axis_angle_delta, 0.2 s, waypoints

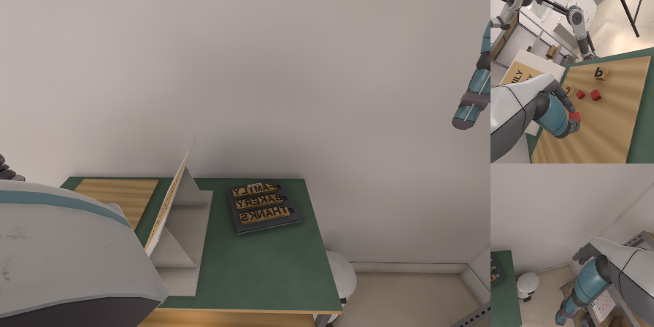R 597 76 1374, 0 0 -100, 100 0 0, 119, tips 21 -14 152, 30 130 154, 6 130 155. L 0 842 897, 32 5 -95, -22 98 -2, 7, tips 21 -38 153, 24 -76 155, 9 -55 79. Base. Camera 154 65 1493, 53 60 -60, 75 -66 0

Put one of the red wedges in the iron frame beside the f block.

right position: 0.0 0.0 0.0; thumb: 0.0 0.0 0.0; middle: 0.0 0.0 0.0
left position: 0.7 0.2 0.2; rotation: -0.24 0.97 0.03 15.8; gripper: 0.0; thumb: 0.2 -1.0 -0.2; index: 0.1 1.1 -0.3; middle: 0.0 0.0 0.0
